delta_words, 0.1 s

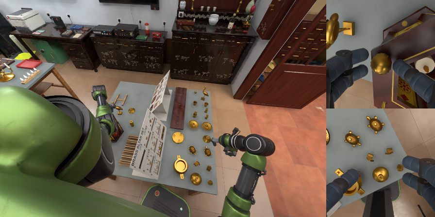R 315 674 244, 10 99 14, 84 0 -55, 53, tips 0 -36 145, 12 35 146, -12 34 146. L -424 836 581, 1 98 19, -1 19 -98, 30, tips 0 24 145, 12 -23 147, -12 -23 147. Base. Head 28 53. Camera 1820, 0 80 60, 100 0 0

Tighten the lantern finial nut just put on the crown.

R right 0 tipaway 0 open 1i500500500m500500500 L right 0 tipnear 1 ccw 35 open 1t500499500i500500500m500501500 B500500500
